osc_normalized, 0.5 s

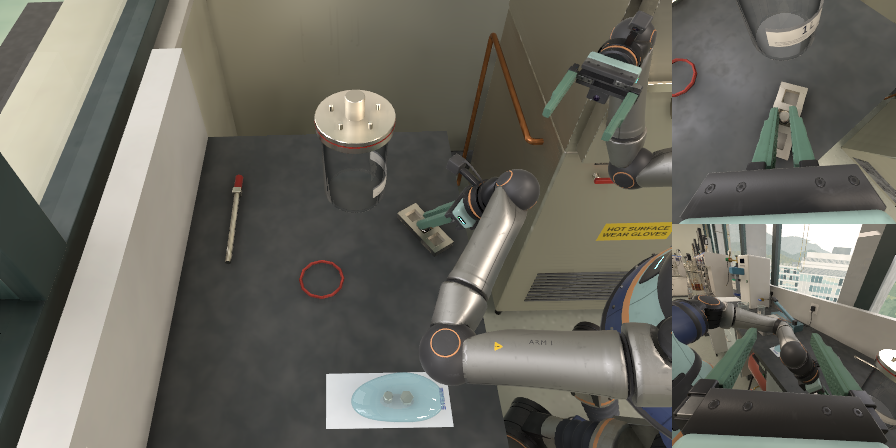R 347 23 311, -14 99 -7, 99 14 0, 80. L 507 141 37, 62 10 -78, 15 -99 0, 15. Camera 165 710 864, 44 -42 -79, -71 -70 -3

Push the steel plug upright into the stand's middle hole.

[0.000, 0.000, 0.000, 0.000, 0.000, 0.000, -1.00, -0.002, 0.003, 0.026, 0.007, -0.005, 0.001, 0.12]
